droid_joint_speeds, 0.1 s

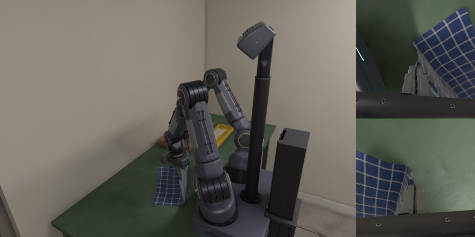R joints -11 36 -25 102 -12 48 41, 435 -280 146, -13 -5 -99, -65 -75 12, 2. L joints -55 36 -27 121 8 41 99, 305 22 175, -12 -7 -99, 95 -28 -10, 1. Torso joints 582. Base. Camera -215 876 922, 48 -78 -40, -86 -51 -4

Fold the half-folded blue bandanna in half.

[-0.06, 0.11, -0.03, -0.09, 0.04, 0.13, 0.16, 0.97, 0.16, 0.10, 0.11, -0.01, 0.09, -0.05, -0.12, 1.00, 0.000, 0.000, 0.000, 0.00]
